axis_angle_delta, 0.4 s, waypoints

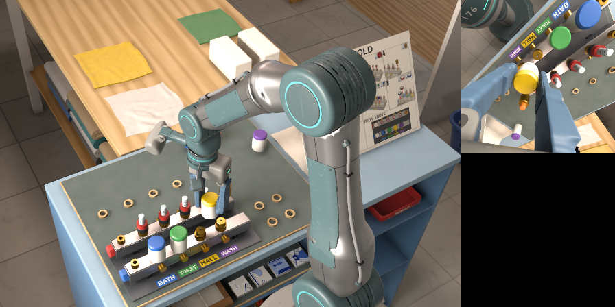R 421 59 151, 0 -1 -100, 83 56 -1, 39. Base. Camera -330 502 1172, 59 -40 -70, -52 -85 5

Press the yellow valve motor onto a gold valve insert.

position: -0.9 3.1 -2.4; rotation: 0.96 0.27 0.04 0.8; gripper: 3.4
base: 0.0 0.0 0.0
